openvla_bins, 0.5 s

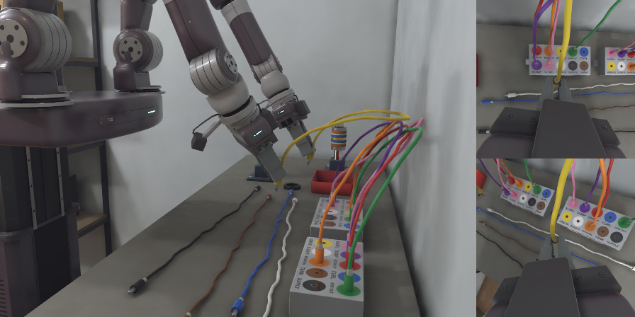R 69 24 801, 49 75 44, 34 30 -89, 13. L 171 -22 1052, 44 89 -6, -43 15 -89, 13. Base. Camera 1257, 0 -98 -20

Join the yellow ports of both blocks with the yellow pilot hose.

128 127 130 128 128 128 1 128 128 130 128 128 128 0 133 109 128
